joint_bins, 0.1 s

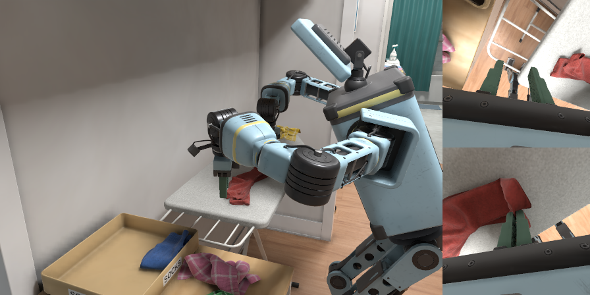R joints 129 32 -103 117 -82 79 -65, 417 -105 951, -1 1 -100, -53 -85 0, 4. L joints 126 71 -89 113 101 -92 55, 447 351 1014, 4 -12 -99, 22 -97 13, 42. Torso joints 416. Base. Camera 155 1249 1466, 30 -90 -33, -95 -32 -1

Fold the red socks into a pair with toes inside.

129 116 129 115 134 137 119 6 128 128 128 128 128 128 128 97 128 128 128 128
